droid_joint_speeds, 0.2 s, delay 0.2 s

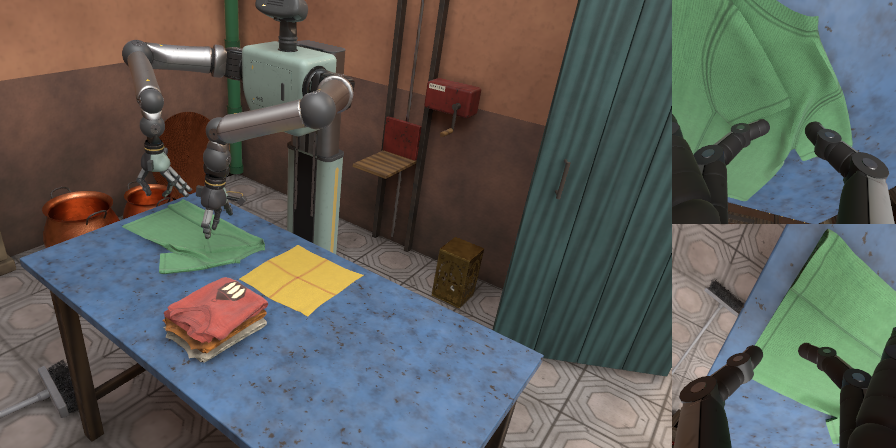R joints 100 33 -111 105 -72 2 33, 511 -162 891, 3 -1 -100, -62 78 -2, 35, tips 0 -31 145, 23 101 131, 0 22 146, -23 102 129. L joints 100 35 -113 102 -65 2 6, 544 159 891, 8 -8 -99, 87 50 2, 35, tips 0 30 145, 23 -103 129, 0 -22 146, -23 -101 130. Torso joints 731. Base. Camera 1437 1307 1716, -70 -53 -48, -63 77 6

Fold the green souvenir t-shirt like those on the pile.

[-0.02, -0.14, -0.03, -0.40, 0.03, 0.19, 0.28, 0.73, 0.000, 0.007, -0.001, 0.000, -0.007, 0.010, 0.000, 0.006, 0.002, 0.000, 0.000, 0.000, -0.07, -0.20, 0.05, -0.44, 0.02, 0.13, 0.11, 0.74, 0.000, 0.000, 0.000, 0.000, 0.000, 0.000, 0.000, -0.008, 0.004, 0.000, 0.002, 0.007, 0.001, 0.000, 0.000, 0.00]
